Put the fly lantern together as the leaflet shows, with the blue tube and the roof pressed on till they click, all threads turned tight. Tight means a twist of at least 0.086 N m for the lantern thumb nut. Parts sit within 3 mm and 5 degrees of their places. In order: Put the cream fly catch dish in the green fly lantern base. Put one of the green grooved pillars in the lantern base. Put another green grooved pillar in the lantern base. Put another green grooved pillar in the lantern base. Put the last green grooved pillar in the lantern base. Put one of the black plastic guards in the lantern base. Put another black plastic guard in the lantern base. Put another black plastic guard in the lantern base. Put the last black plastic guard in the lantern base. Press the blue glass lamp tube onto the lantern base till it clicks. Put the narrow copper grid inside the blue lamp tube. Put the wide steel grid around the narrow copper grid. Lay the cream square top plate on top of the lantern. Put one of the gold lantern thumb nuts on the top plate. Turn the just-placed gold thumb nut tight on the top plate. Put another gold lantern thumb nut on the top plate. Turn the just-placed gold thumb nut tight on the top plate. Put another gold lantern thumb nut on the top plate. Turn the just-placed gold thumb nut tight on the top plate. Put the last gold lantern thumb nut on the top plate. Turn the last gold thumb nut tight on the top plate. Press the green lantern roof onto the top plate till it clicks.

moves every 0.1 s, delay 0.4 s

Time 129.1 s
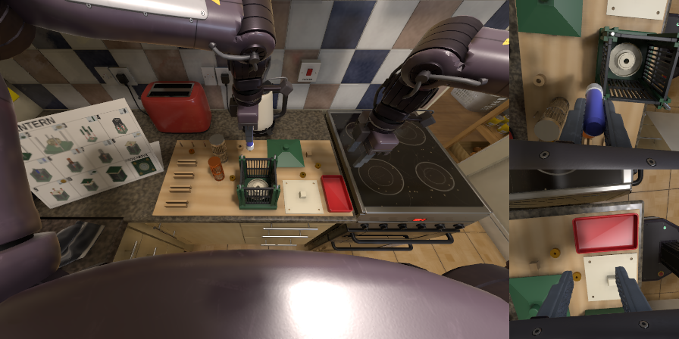C557 R578602330500600499500499400049e620520271 L500593340499600501499501400019e438505301 E500557

L501545493
L500538497
L499527498
L498516499
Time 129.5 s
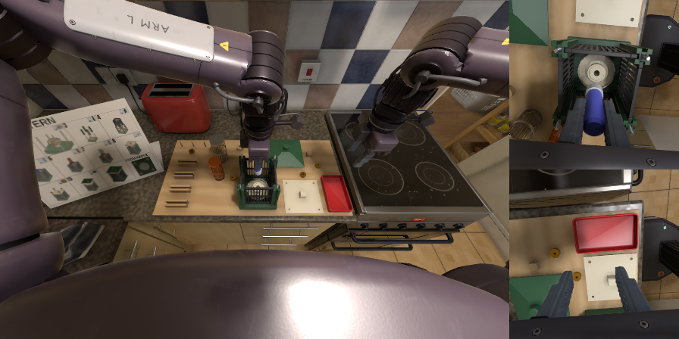C557 R578602330500600499500499400049e620519272 L505606325499600500499500400019e438508304 E500557

L499507499
L499501498
hold
hold
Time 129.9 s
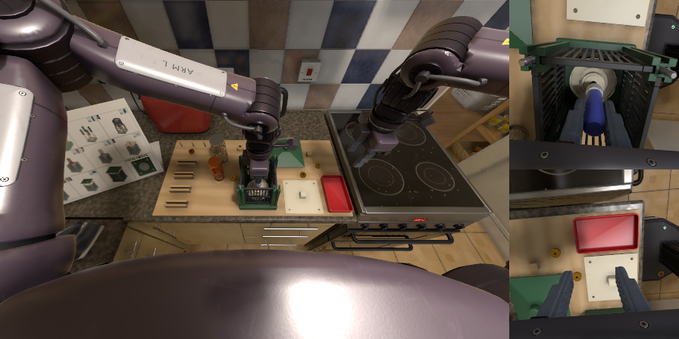C557 R578602330500600499500499400049e620519271 L506621324500600500499500400019e440517308 E500557

hold
hold
L499499500
L499499501
L499499500
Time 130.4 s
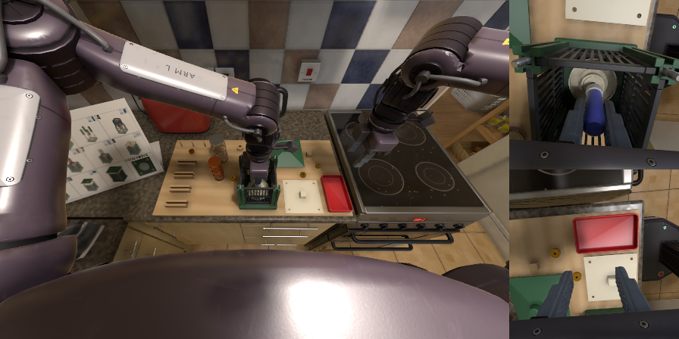C557 R578602330500600499500499400049e620519271 L506622324500600500499500400019e440519309 E500557

hold
hold
L499500499
L499502499500499499500
L499504499
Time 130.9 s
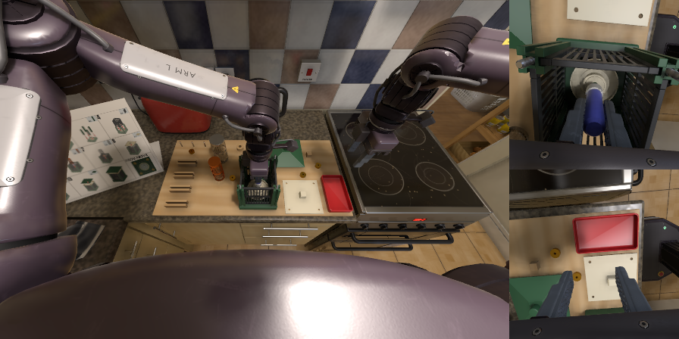C557 R578602330500600499500499400049e620519271 L506622324500600500499500400019e440519309 E500557

L498504498
L498504499
L499504499
L499504499
L499504499
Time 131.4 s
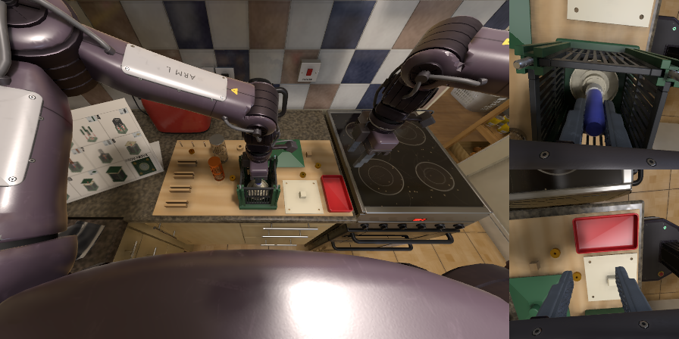C557 R578602330500600499500499400049e620519271 L506623324500600500500500400019e440519310 E500557

L499504499
L499504498
L499504498
L499504499
